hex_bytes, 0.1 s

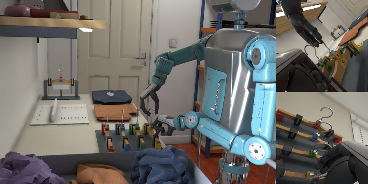R 82 383 1356, 28 95 -9, -92 30 26, 21, tips 15 29 125, 24 64 125, 7 66 126. L 105 463 1274, -39 86 33, 66 51 -55, 0, tips 21 -45 80, 17 -52 126, 6 -43 75. Base. Camera 548, 1 21 98, 100 -4 0

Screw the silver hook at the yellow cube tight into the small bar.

7F58097FB7F685D95ECE98008008008008008008067F27FE800800800800800800FFF800800800800800800800800800800800800
